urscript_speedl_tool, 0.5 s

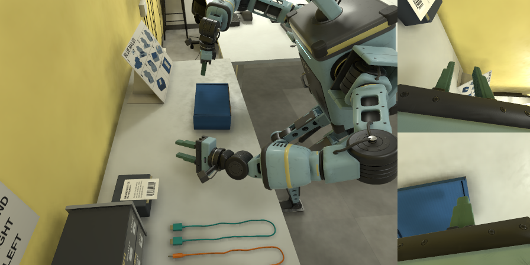R 4 580 991, -14 99 0, -1 0 100, 0. L -78 576 506, -87 18 47, 1 -93 38, 36. Base. Camera 1527, -2 70 71, 100 3 0

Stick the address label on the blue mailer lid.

speedl(in_tool([0.000, 0.000, 0.000, 0.00, 0.00, 0.00]), a=5) # right
rq_move(255) # right
speedl(in_tool([0.183, -0.130, -0.047, 0.24, 0.30, -0.75]), a=5) # left
rq_move(172) # left
set_base([0.000, 0.000, 0.000])
